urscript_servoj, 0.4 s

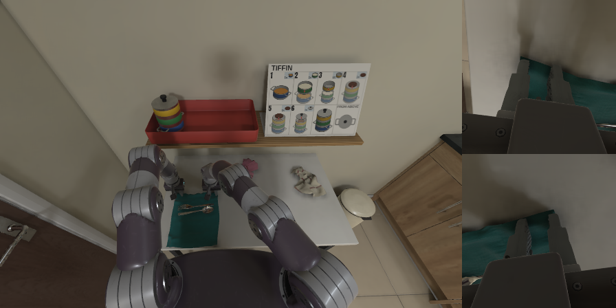R joints -34 87 -1 54 -3 38 33, 510 101 19, 6 0 -100, 5 -100 1, 23. L joints 13 70 12 75 -1 20 -10, 507 295 19, 4 1 -100, 4 -100 -1, 24. Torso joints 767. Base. Head 0 48. Camera 23 2 891, 67 0 -75, 0 -100 0
servoj([-0.5879, 1.5140, -0.0228, 0.9437, -0.0570, 0.6580, 0.5836]) # right
rq_move(192) # right
servoj([0.2308, 1.2222, 0.2178, 1.3077, -0.0104, 0.3483, -0.1791]) # left
rq_move(191) # left
set_torso([0.767])
set_base([0.000, 0.000, 0.0000])
set_head([-0.0012, 0.8380])

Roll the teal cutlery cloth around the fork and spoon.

servoj([-0.5881, 1.5212, -0.0221, 0.9379, -0.0575, 0.6533, 0.5846]) # right
servoj([0.2343, 1.2301, 0.2159, 1.2995, -0.0005, 0.3518, -0.1928]) # left
set_base([0.000, 0.000, 0.0001])
